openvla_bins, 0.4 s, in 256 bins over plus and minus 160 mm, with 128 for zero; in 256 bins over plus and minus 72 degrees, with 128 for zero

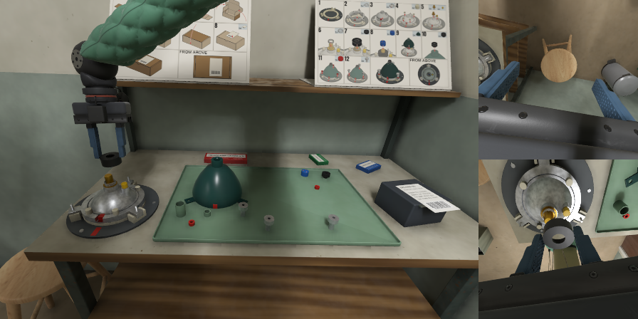R -320 -17 546, 1 97 24, 98 -6 17, 45. L -662 -68 326, -3 90 44, -100 -3 0, 110. Base. Camera 401, 3 -90 -44

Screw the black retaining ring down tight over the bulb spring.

120 147 133 127 124 126 81 129 128 128 128 128 128 255 128 128 128
